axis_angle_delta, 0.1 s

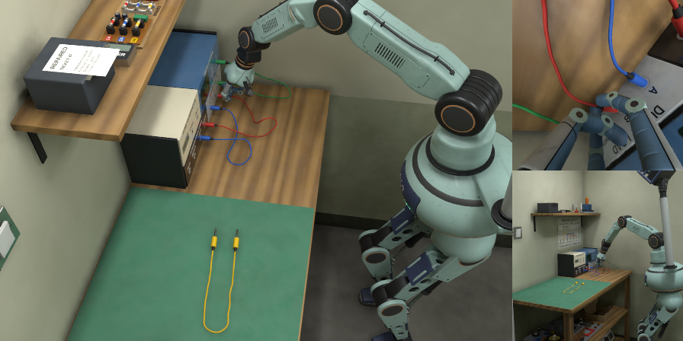R 523 -446 33, 34 -9 -94, 90 -25 35, 14, tips 0 29 101, 8 1 142, -9 1 142. Base. Camera 537 906 1211, -4 -66 -75, -100 9 -2

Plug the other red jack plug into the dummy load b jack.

position: 0.3 0.0 0.0; rotation: 0.63 0.73 0.27 0.1; gripper: 2.0; thumb: 0.0 0.0 0.0; index: -2.0 -0.5 -1.4; middle: 2.0 -0.5 -1.4
base: 0.0 0.0 0.0
